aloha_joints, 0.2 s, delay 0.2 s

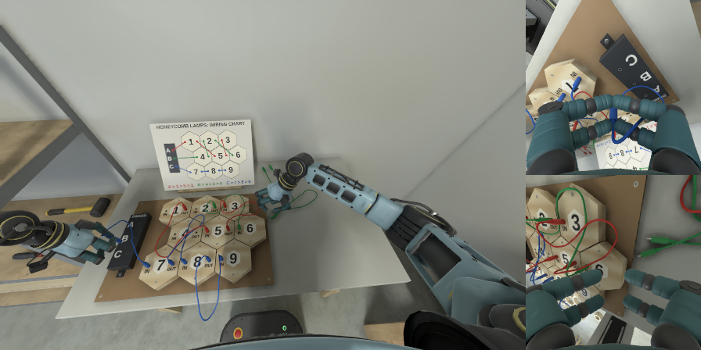R joints 48 31 -60 89 76 -77 131, 471 -52 108, -8 43 -90, 6 -90 -44, 24, tips 19 -20 109, 19 20 109, -19 20 109, -19 -20 109. L joints 85 102 -106 114 -86 57 53, 368 431 141, 20 -21 -96, 69 72 -1, 0, tips 19 5 108, 19 -6 108, -19 -8 110, -19 9 109. Torso joints 774. Base. Head -5 48. Camera 131 -5 672, 67 -6 -74, -9 -100 0
[1.477, 1.789, -1.842, 1.983, -1.510, 0.993, 0.933, 0.00, 0.019, 0.005, 0.108, 0.019, -0.006, 0.108, -0.019, -0.008, 0.110, -0.019, 0.009, 0.109, 0.834, 0.543, -1.053, 1.553, 1.320, -1.352, 2.284, 0.21, 0.019, -0.020, 0.109, 0.019, 0.020, 0.109, -0.019, 0.020, 0.109, -0.019, -0.020, 0.109, 0.774, 0.000, 0.000, 0.000, -0.087, 0.837]

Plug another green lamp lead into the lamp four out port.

[1.410, 1.711, -1.894, 1.872, -1.533, 0.930, 0.887, 0.00, 0.019, 0.001, 0.105, 0.019, 0.000, 0.105, -0.019, 0.000, 0.104, -0.019, 0.000, 0.103, 0.725, 0.345, -0.944, 1.501, 0.872, -1.613, 3.050, 0.21, 0.019, -0.020, 0.108, 0.019, 0.020, 0.109, -0.019, 0.020, 0.109, -0.019, -0.020, 0.109, 0.773, 0.000, 0.000, 0.000, -0.087, 0.837]
